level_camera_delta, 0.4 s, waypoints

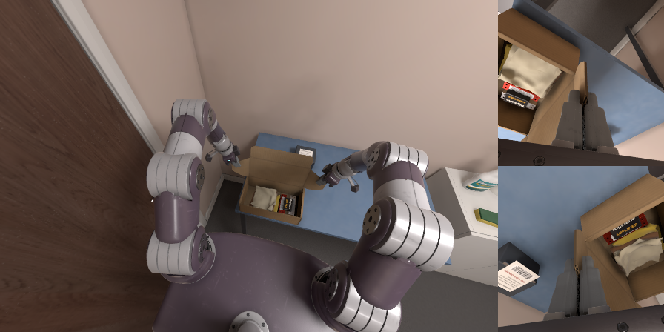R 328 760 437, -27 94 19, -61 -1 -79, 7. L -57 756 533, 33 94 6, -15 -1 99, 7. Base. Camera 1771, 0 82 57, 100 0 0

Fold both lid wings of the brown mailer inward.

R493501501501528500498 L508501499500472499497 B500500500
